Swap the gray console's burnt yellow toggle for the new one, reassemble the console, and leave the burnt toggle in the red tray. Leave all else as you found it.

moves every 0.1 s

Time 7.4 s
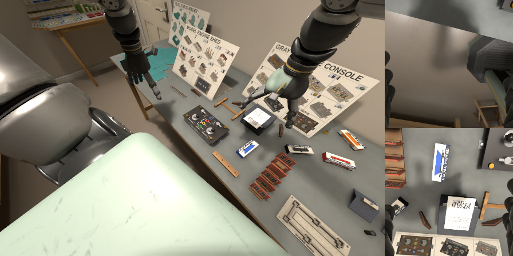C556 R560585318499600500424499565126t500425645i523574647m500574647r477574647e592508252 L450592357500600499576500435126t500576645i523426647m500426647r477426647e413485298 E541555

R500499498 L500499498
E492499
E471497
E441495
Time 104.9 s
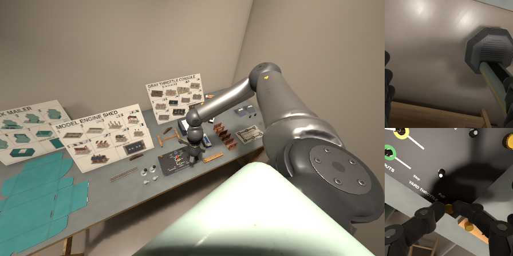C549 R502675338499600500536500593007t500487643i523578645m500511646r477579645e560560351 L363594213501600500582500558126t500576645i523426647m500426647r477426647e412488162 E466549

Rt500502499m500496498r500501500
R504501497500503499500t500499500m500501500r500502499
R504501497500524500500
R504501497500546500500t500499500e503504500
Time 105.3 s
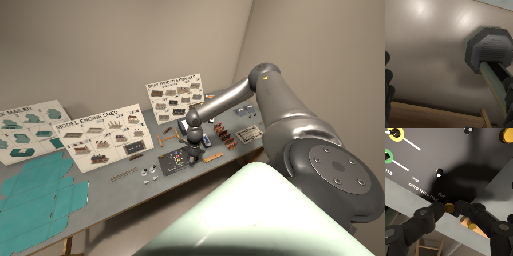C549 R502675338500600500550500587011t500486643i523578645m500514647r477580645e561561352 L363594213501600500582500558126t500576645i523426647m500426647r477426647e412488162 E466549

R502500498500556501500t500498500m500499499
R500500500501558501500m500500499
R500500500501558500500
R499499500501558500500t500499500e501505500
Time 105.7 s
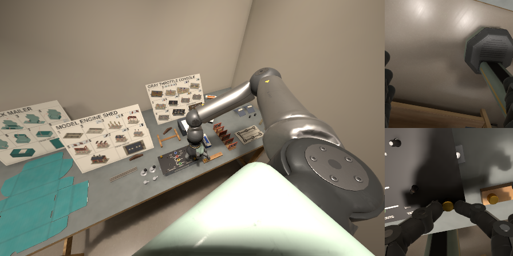C549 R502676338500600500596500528012t500484644i523578645m500514646r477580644e562564351 L363595213501600500582500558126t500576645i523426647m500426647r477426647e411488162 E466549

R499499499501558501500
R500500499501559501500
R501500499500558501500t500501500
R501499500500557500500i500505498m500501500r500504498e500506499
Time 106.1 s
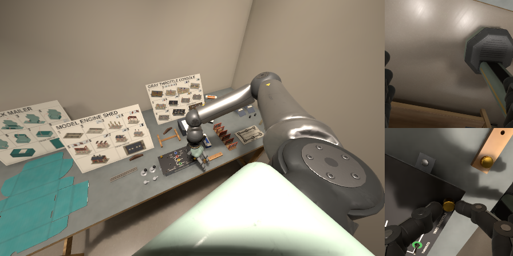C549 R502676338500600500576500435014t500483644i523578645m500515646r477580644e564568350 L363595213501600500582500558126t500576645i523426647m500426647r477426647e411488162 E466549

R501499500501559500500t500500501i500512494m500501501r500511494
R500500499501558500500t500497501i500524484m500500501r500522485
R501500499501558501500m500497501e501504499
R501500500501554501500m500495500
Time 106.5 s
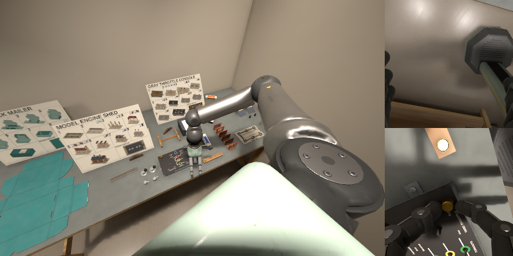C549 R502675338500600500498500400016t500482644i523597634m500516647r477598633e565570350 L363595213501600500582500558126t500576645i523426647m500426647r477426647e412488162 E466549

R501500500500534500500t500501500m500497499
R500499501500508500500t500504499i500499500m500491496r500499500
R499500502500478500500t500508498i500494505m500486494r500494505
R499500501500453500500t500508497m500484493
